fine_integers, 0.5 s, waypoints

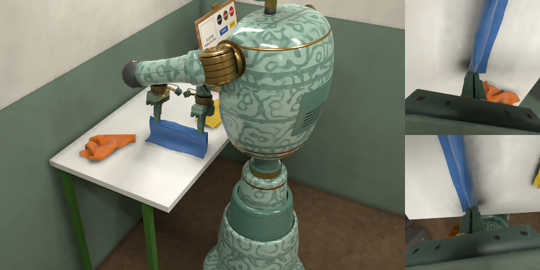R 265 85 87, -6 18 -98, 28 -94 -19, 2. L 461 143 86, -5 18 -98, -29 94 19, 2. Base. Camera -742 1128 1075, 57 -59 -57, -72 -69 0
26532,8543,8690,-29210,-4276,425,244,46097,14315,8618,4677,-30711,-2968,207,0,0,0

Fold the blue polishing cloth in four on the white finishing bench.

27338,5190,5769,-28440,-4187,501,511,46933,10871,5647,4663,-30515,-4100,0,3,10,-3
